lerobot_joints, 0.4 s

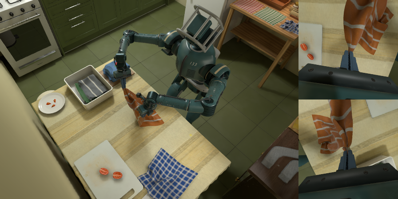R joints 88 53 -76 101 94 -80 -34, 507 -190 995, 21 32 -92, 97 -15 17, 3. L joints 108 27 -104 84 106 -72 -40, 544 76 993, 16 -20 -97, -98 8 -18, 3. Torso joints 346. Base. Camera 972 652 2180, -37 -45 -82, -78 63 1
{"right_j1.pos": 88.3, "right_j2.pos": 52.5, "right_j3.pos": -75.8, "right_j4.pos": 101.0, "right_j5.pos": 94.5, "right_j6.pos": -80.2, "right_j7.pos": -34.4, "right_grip.pos": 2, "left_j1.pos": 108.2, "left_j2.pos": 26.9, "left_j3.pos": -103.6, "left_j4.pos": 84.3, "left_j5.pos": 105.7, "left_j6.pos": -71.7, "left_j7.pos": -40.4, "left_grip.pos": 2, "t1.pos": 345.8, "forward.pos": 0.0, "left.pos": 0.0, "turn_left.pos": 0.0}

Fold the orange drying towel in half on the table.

{"right_j1.pos": 94.4, "right_j2.pos": 45.1, "right_j3.pos": -72.8, "right_j4.pos": 95.3, "right_j5.pos": 93.2, "right_j6.pos": -83.1, "right_j7.pos": -33.8, "right_grip.pos": 3, "left_j1.pos": 115.6, "left_j2.pos": 32.9, "left_j3.pos": -102.3, "left_j4.pos": 88.0, "left_j5.pos": 104.3, "left_j6.pos": -73.7, "left_j7.pos": -36.9, "left_grip.pos": 3, "t1.pos": 346.1, "forward.pos": 0.0, "left.pos": 0.0, "turn_left.pos": 0.0}
